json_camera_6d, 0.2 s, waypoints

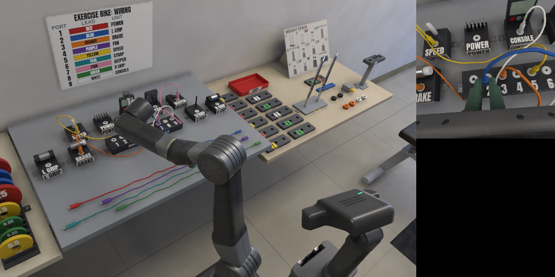R -325 -40 1267, -45 21 87, 82 -29 50, 10. Base. Camera 974, 12 -73 -68
{"arm": {"position": [-0.325, -0.040, 1.267], "rotation": [-0.359, -0.932, 0.038, 0.816, -0.294, 0.498], "gripper": 0.010}, "base": [0.000, 0.000, 0.000]}

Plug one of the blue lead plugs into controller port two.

{"arm": {"position": [-0.338, -0.031, 1.300], "rotation": [-0.381, -0.925, -0.021, 0.798, -0.340, 0.497], "gripper": 0.000}, "base": [0.000, 0.000, -0.001]}
